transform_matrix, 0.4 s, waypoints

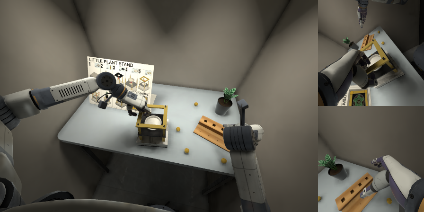R 498 -270 993, 64 6 -76, 9 -100 0, 96, tips 15 -12 123, 21 106 124, 4 106 125, -13 107 122, -28 104 102. L 486 174 978, 0 -10 -99, -9 99 -10, 18, tips 17 -24 106, 17 -70 108, 7 -43 74, -10 -40 66, -21 -39 60. Base. Camera 127 15 1480, 65 13 -75, 19 -98 0
right matrix: 0.761 0.092 0.642 0.498 0.070 -0.996 0.060 -0.270 0.645 -0.001 -0.764 0.993; gripper: 0.096; thumb: 0.015 -0.012 0.123; index: 0.021 0.106 0.124; middle: 0.004 0.106 0.125; ring: -0.013 0.107 0.122; little: -0.028 0.104 0.102
left matrix: -0.996 -0.087 0.002 0.486 -0.087 0.991 -0.102 0.174 0.007 -0.102 -0.995 0.978; gripper: 0.018; thumb: 0.017 -0.024 0.106; index: 0.017 -0.070 0.108; middle: 0.007 -0.043 0.074; ring: -0.010 -0.040 0.066; little: -0.021 -0.039 0.060
base: 0.000 0.000 0.000

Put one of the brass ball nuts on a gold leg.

right matrix: 0.760 0.094 0.643 0.498 0.071 -0.996 0.062 -0.270 0.646 -0.002 -0.763 0.993
left matrix: -0.996 -0.087 0.002 0.485 -0.087 0.991 -0.102 0.175 0.007 -0.102 -0.995 1.020; little: -0.021 -0.038 0.059
